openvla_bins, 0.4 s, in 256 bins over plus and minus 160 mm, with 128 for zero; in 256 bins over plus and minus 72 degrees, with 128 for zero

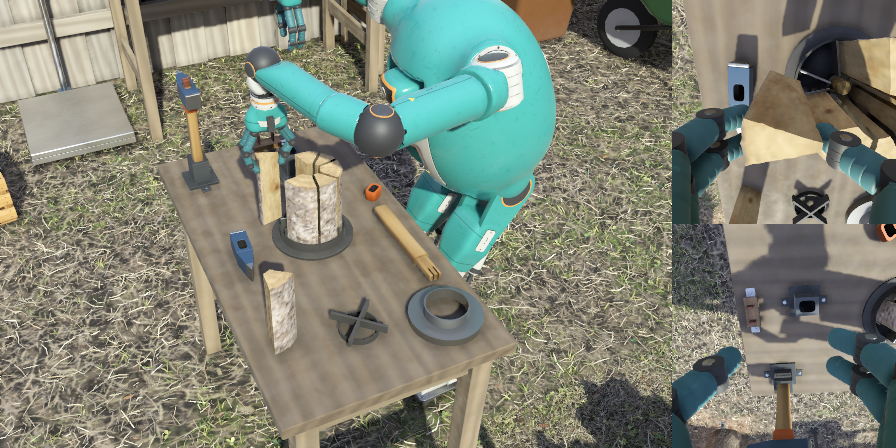R -114 -455 1824, 1 78 63, 40 57 -71, 63, tips 0 -40 146, 12 39 146, -12 39 146. L -147 -137 1629, -2 76 65, 94 -22 28, 42, tips 0 29 145, 12 -31 146, -12 -30 146. Base. Camera 1879, -1 -77 -63

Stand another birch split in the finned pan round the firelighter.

128 128 128 128 128 128 127 128 128 128 128 128 128 128 128 128 134 126 129 128 129 128 56 128 128 128 128 128 128 128 128 128 128 128 128
